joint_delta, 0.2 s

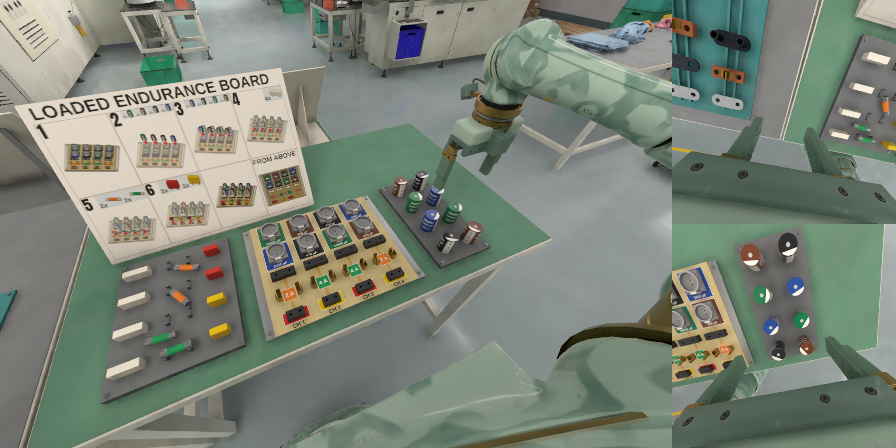R joints 81 79 -65 108 133 -124 72, 418 -432 169, 1 0 -100, 0 -100 0, 110. L joints 111 80 -99 108 131 -114 66, 415 435 164, 0 0 -100, 1 -100 0, 58. Torso joints 322. Base. Head -23 50. Camera 144 -30 494, 60 -25 -76, -39 -92 0

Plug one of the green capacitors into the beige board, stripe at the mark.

R496490506492499495446460 L500500500499500500500500 B500500500 E500500
